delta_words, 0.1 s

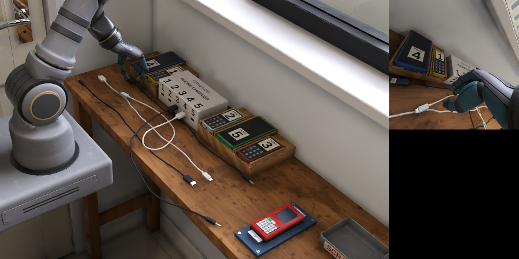R -132 807 1314, 1 100 0, 100 -1 -1, 21, tips 13 22 105, 18 56 105, 3 56 105. Base. Camera 1689, 3 60 80, 100 -5 0

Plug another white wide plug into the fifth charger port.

R left 28 down 1 away 27 ccw 12 tipleft 1 close 1t500500500i500500500m500500500 B500500500
